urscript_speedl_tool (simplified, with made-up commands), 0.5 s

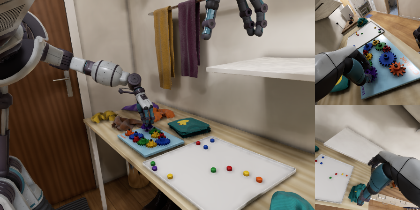R 183 -7 608, 0 100 0, 92 0 38, 119, tips 21 -14 152, 30 130 154, 6 130 155. L -100 446 1270, 1 100 -2, -60 2 80, 14, tips 22 -40 153, 33 -75 154, 9 -74 154. Camera 518, -2 26 96, 100 8 0

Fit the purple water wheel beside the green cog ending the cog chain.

right: speedl(in_tool([0.000, 0.000, 0.000, 0.00, 0.00, 0.00]), a=5)
right: rq_move(0)
right: set_thumb([0.000, 0.000, 0.000])
right: set_index([0.000, 0.000, 0.000])
right: set_middle([0.000, 0.000, 0.000])
left: speedl(in_tool([0.001, 0.000, 0.025, 0.00, 0.00, 0.00]), a=5)
left: rq_move(254)
left: set_thumb([0.000, 0.000, 0.000])
left: set_index([0.000, 0.000, 0.000])
left: set_middle([0.000, 0.000, 0.000])
